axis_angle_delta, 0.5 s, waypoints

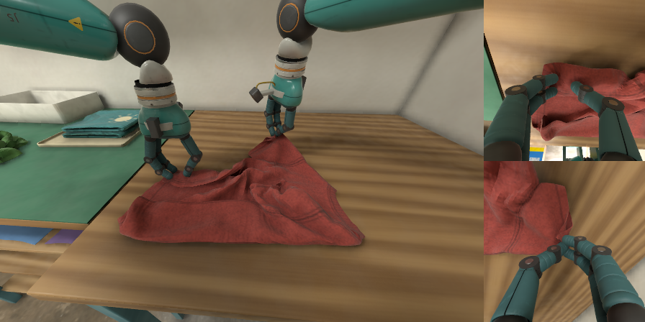R 606 -48 68, 24 0 -97, 84 51 21, 0, tips 0 -2 145, 12 5 147, -12 4 147. L 460 177 29, -1 1 -100, 4 -100 -1, 19, tips 0 19 145, 12 -17 146, -12 -18 146. Base. Head 6 36. Camera 196 9 255, 81 8 -58, 10 -100 0

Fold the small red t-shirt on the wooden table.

right position: 0.0 0.0 0.0; thumb: 0.0 2.7 -1.8; index: 0.0 -2.1 -1.2; middle: 0.0 -2.2 -1.2
left position: 0.0 0.2 -0.7; rotation: 0.12 -0.34 0.93 0.1; gripper: 2.1; thumb: 0.0 0.0 0.0; index: 0.0 0.0 0.0; middle: 0.0 0.0 0.0
base: 0.0 0.0 0.0
